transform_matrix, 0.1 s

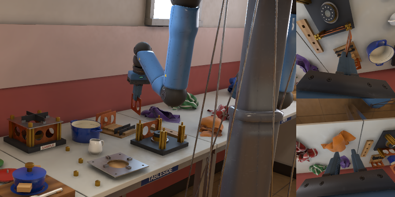R 417 -211 229, 31 28 -91, -67 74 0, 34. L 427 283 210, 17 2 -98, -12 99 0, 3. Base. Camera -1261 707 613, 94 -27 -23, -26 -96 7
right matrix: -0.675 -0.667 0.315 0.417 -0.606 0.745 0.279 -0.211 -0.421 -0.002 -0.907 0.229; gripper: 0.034
left matrix: -0.978 -0.118 0.174 0.427 -0.117 0.993 0.021 0.283 -0.176 0.000 -0.984 0.210; gripper: 0.003
base: 0.000 0.000 0.000

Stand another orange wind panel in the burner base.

right matrix: -0.674 -0.669 0.314 0.417 -0.607 0.744 0.280 -0.211 -0.421 -0.001 -0.907 0.229
left matrix: -0.942 -0.293 0.166 0.377 -0.289 0.956 0.049 0.262 -0.173 -0.002 -0.985 0.208; gripper: 0.000
